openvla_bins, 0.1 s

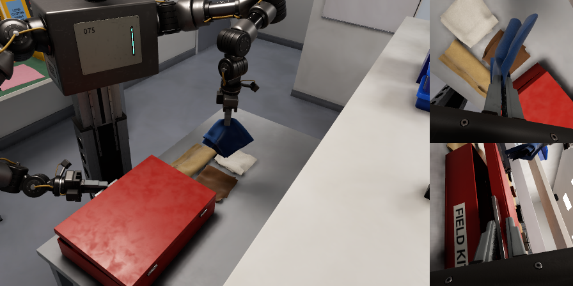R -378 151 1126, 96 6 26, 22 -71 -66, 15. L 44 -78 1178, -7 79 60, 2 61 -80, 4. Base. Camera 941, 7 -80 -60

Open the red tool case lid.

130 122 122 131 125 132 32 128 128 128 128 128 128 4 128 128 128
